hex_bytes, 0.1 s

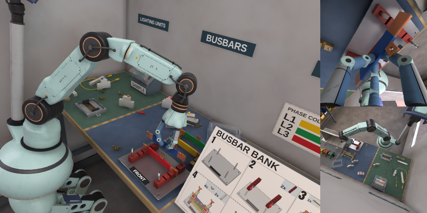R 79 544 663, -18 97 -16, -64 -23 -73, 12, tips 0 -4 143, 15 12 147, -15 12 147. Base. Camera 654, 5 50 87, 100 -9 0

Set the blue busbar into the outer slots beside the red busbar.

8037E7882804803830FFF800800800800800800800800800800800800
